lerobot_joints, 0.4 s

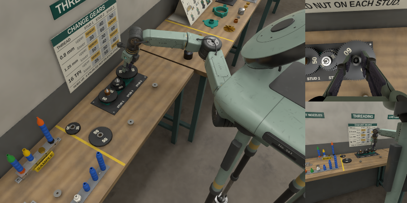R joints 44 99 -82 91 -92 82 35, 844 42 93, 31 7 -95, 23 -97 0, 28. Torso joints 619. Base. Camera -24 648 1015, 48 -44 -76, -68 -73 0
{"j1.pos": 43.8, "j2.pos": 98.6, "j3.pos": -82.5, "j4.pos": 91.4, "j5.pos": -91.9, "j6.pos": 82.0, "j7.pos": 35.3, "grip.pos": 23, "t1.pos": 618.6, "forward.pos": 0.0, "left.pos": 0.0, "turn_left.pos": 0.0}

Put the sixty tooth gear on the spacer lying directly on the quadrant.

{"j1.pos": 44.1, "j2.pos": 97.9, "j3.pos": -83.2, "j4.pos": 92.2, "j5.pos": -92.7, "j6.pos": 81.3, "j7.pos": 35.8, "grip.pos": 14, "t1.pos": 618.8, "forward.pos": -0.2, "left.pos": 0.1, "turn_left.pos": 0.0}
